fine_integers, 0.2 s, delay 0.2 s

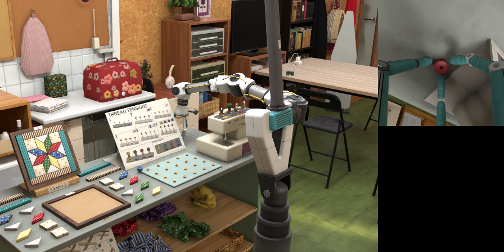R 806 -226 782, 1 14 -99, -19 97 13, 37, tips 0 -25 199, 22 12 199, -21 13 199. Base. Camera -963 1561 1717, 65 -69 -32, -72 -69 1
80611,-22602,78236,-2936,30928,2121,3656,0,-2454,19940,2171,1204,19937,-2119,1262,19927,0,0,0

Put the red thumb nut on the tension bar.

80672,-22487,77549,-2942,30893,2104,3687,0,-2444,19936,2220,1219,19943,-2100,1296,19920,-10,10,-2
